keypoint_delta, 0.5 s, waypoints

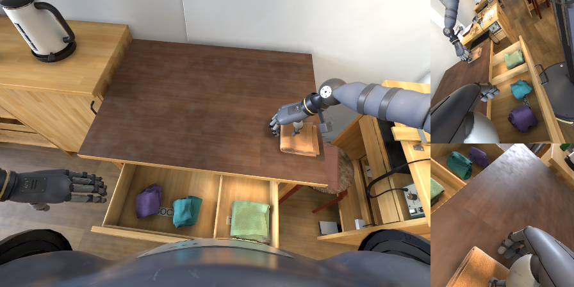R 253 652 390, 18 98 -4, -97 18 17, 42, tips 15 18 124, 21 76 125, 4 76 125, -13 76 122, -28 78 109. L -350 534 115, 0 100 0, -98 0 -18, 96, tips 15 22 118, 21 -115 119, 4 -115 120, -12 -116 116, -28 -113 96. Base. Head 0 62. Camera 1497, 0 88 47, 100 0 0

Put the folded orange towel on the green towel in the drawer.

R501520500504498499495500500t500500500i500500500m500500500r500500499l500500500 L500500500t500500500i500501500m500499500r500500500l500500500
